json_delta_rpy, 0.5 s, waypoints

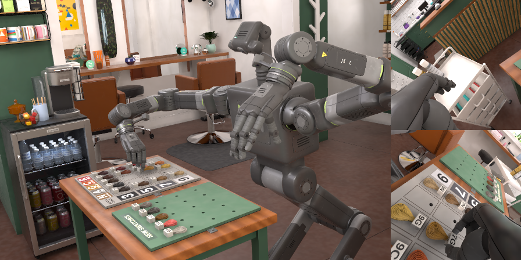R 397 -325 888, 0 0 -100, 0 100 0, 10, tips 16 29 124, 16 62 126, 7 45 63, -10 43 56, -22 42 51. L 439 432 1149, 0 0 -100, -100 0 0, 96, tips 15 12 123, 21 -106 124, 4 -106 125, -13 -107 122, -28 -104 102. Base. Camera 1007 1127 1430, -50 -83 -26, -84 53 -8

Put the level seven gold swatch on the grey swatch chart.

{"right": {"position": {"x": 0.7, "y": 0.2, "z": -9.5}, "grip": 0.00, "thumb": {"thumb_x": 2.1, "thumb_y": 16.0, "thumb_z": -4.6}, "index": {"index_x": 2.3, "index_y": -16.0, "index_z": -5.6}, "middle": {"middle_x": 0.0, "middle_y": -0.5, "middle_z": 0.2}, "ring": {"ring_x": -0.3, "ring_y": -0.6, "ring_z": 0.3}, "little": {"little_x": 0.4, "little_y": 0.0, "little_z": 0.0}}, "left": {"position": {"x": 0.2, "y": 0.0, "z": -0.1}}}
